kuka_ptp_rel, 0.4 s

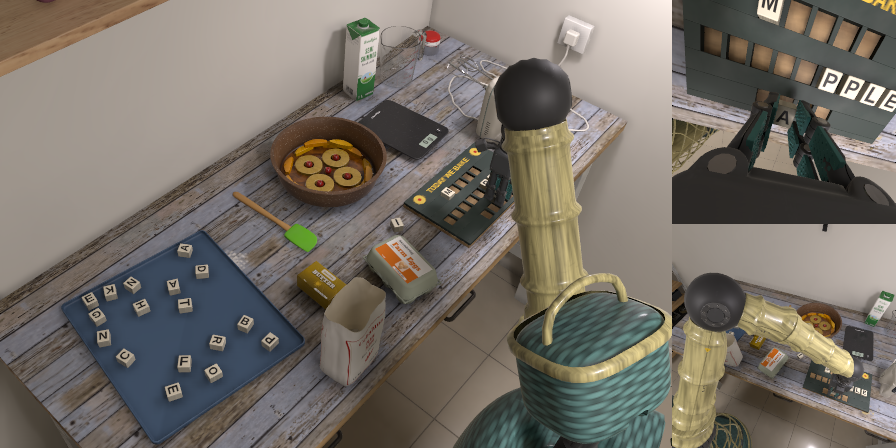R joints 154 12 -63 114 26 -46 -71, 380 -725 68, 0 0 -100, -17 -99 0, 23. Torso joints 481. Base. Camera 147 506 1217, 33 -59 -74, -85 -52 4

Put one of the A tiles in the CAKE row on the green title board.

PTP_REL {A1 -0.40, A2 1.22, A3 0.76, A4 0.51, A5 0.24, A6 1.90, A7 -0.21}
GRIP(0.1)
